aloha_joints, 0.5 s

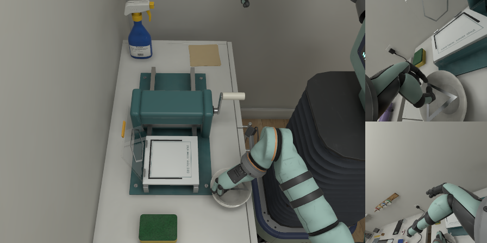R joints 98 59 -44 131 -143 72 -42, 411 38 497, 10 99 -13, 97 -13 -23, 81, tips 13 -10 103, 18 89 104, 3 90 105. L joints 37 50 -41 124 65 -127 129, 459 230 54, 1 1 -100, -89 -46 -1, 5, tips 15 -25 91, 15 -49 92, 6 -37 57. Torso joints 232. Camera 585 547 840, -2 -56 -83, -100 0 2
[0.653, 0.872, -0.711, 2.173, 1.136, -2.220, 2.249, 0.06, 0.015, -0.025, 0.091, 0.015, -0.049, 0.092, 0.006, -0.037, 0.057, 1.705, 1.024, -0.761, 2.287, -2.492, 1.258, -0.729, 1.00, 0.013, -0.010, 0.103, 0.018, 0.089, 0.104, 0.003, 0.090, 0.105, 0.232]

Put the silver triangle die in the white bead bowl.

[0.603, 0.851, -0.845, 2.203, 0.771, -2.182, 2.291, 0.00, 0.015, -0.029, 0.090, 0.016, -0.046, 0.090, 0.006, -0.037, 0.057, 1.704, 1.023, -0.761, 2.287, -2.492, 1.258, -0.729, 1.00, 0.013, -0.010, 0.103, 0.018, 0.089, 0.104, 0.003, 0.090, 0.105, 0.232]
